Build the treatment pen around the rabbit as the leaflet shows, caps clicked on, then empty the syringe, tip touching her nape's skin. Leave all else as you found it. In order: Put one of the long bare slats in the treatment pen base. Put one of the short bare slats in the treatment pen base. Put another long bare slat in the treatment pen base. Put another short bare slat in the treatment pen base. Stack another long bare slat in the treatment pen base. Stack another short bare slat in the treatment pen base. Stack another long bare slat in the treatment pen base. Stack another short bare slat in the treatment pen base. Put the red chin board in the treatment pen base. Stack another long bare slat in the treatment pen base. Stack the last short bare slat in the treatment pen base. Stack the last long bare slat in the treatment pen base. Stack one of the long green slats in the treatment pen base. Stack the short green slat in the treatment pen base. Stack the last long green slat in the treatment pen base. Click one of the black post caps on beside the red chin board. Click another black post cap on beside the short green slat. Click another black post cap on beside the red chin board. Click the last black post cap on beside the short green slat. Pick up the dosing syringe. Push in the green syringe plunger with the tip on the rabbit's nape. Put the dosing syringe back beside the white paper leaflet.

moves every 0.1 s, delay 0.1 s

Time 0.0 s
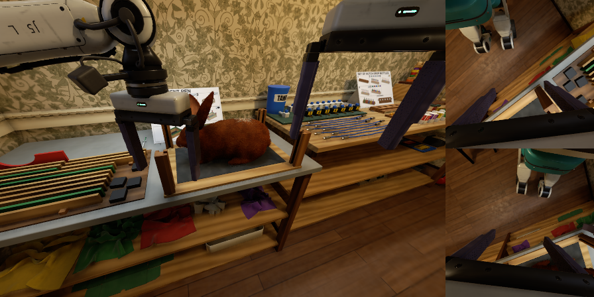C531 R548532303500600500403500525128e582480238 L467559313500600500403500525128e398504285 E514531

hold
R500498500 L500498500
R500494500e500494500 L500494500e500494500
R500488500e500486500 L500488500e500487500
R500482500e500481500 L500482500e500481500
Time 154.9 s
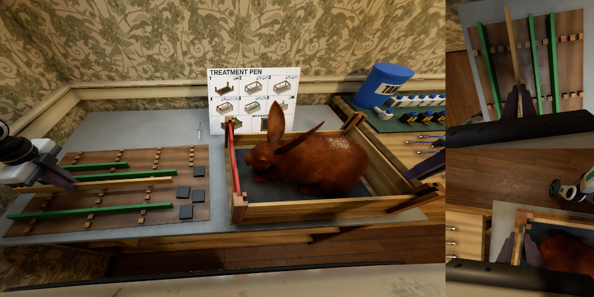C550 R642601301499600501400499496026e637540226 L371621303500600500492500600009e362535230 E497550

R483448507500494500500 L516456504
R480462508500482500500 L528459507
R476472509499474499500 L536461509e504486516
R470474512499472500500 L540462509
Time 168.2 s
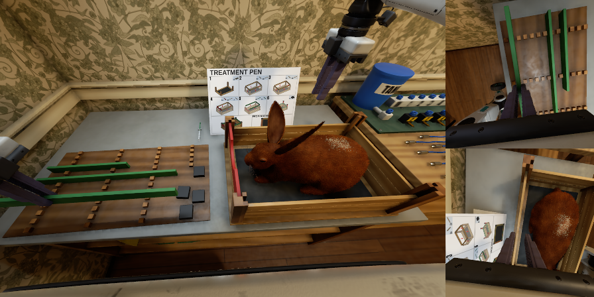C550 R581568363500600500505500400026e592511290 L386597283499600500493500600009e361538213 E497550

R466464466 L547468497
R465477458 L549471498499501499500
R466491451e522488478 L552476499
R466499448e521491479 L555484500500501499500
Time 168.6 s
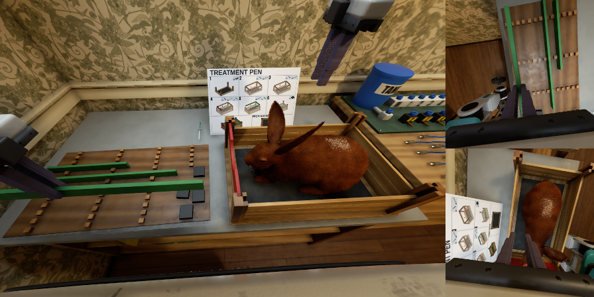C550 R566552349501600501505500400026e596501283 L407582282499600500494500600009e362531224 E497550

R466501447e517493482 L557490500
R465500446e512493485 L558495501e519470545
R465501446e507493488 L559499501e525470547
R465501447e503492490 L559500501e530473548
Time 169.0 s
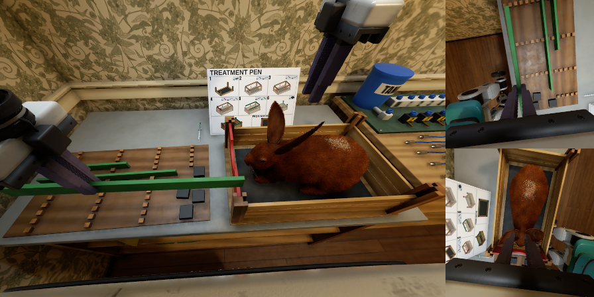C550 R551551326501600501505501400026e604497274 L431577281499600500495500600009e368519244 E497550

R465501447e499490492 L559501501e536475547
R465503447e495488495 L559501501e542477544
R464506447e491488497 L559500501e546480541
R466517453e488490502 L558500501e548484536
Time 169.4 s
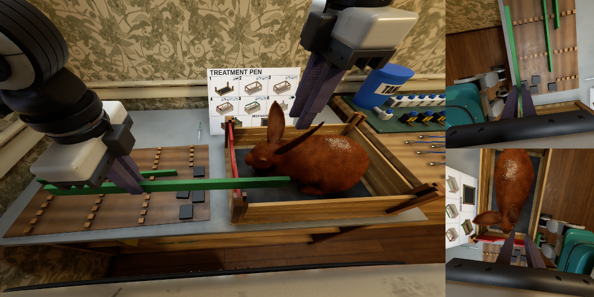C550 R536551303501600501505501400026e603492271 L456577282498600500495500600009e384507264 E497550

R468533463e484495509 L555501501e548487530
R472540473e483499513 L545501502e540491522
R478538483e484502514 L531500501
R482533491 L518500500
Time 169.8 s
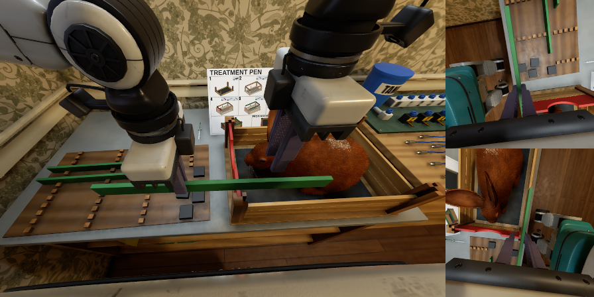C550 R523563286501600501505500400026e596488273 L478577282498600500495500600009e405500278 E497550

R484529495
R486525498 L502500501
R488521500
R492514500
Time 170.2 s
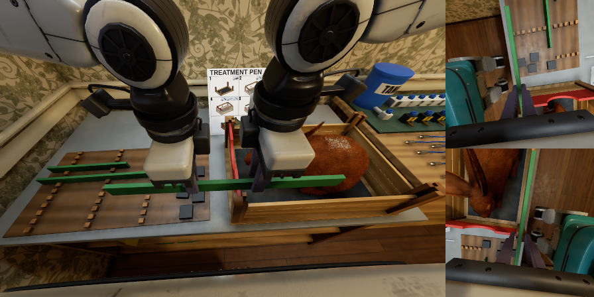C550 R517575284501600500505500400026e588490280 L483577282500600500495500600009e409500280 E497550

hold
hold
hold
R500500500500500501474
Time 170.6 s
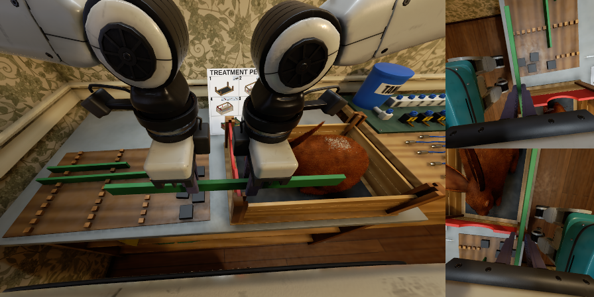C550 R514580284500600500505500400026e586491282 L483577282500600500495500600009e409500280 E497550

hold
hold
hold
hold
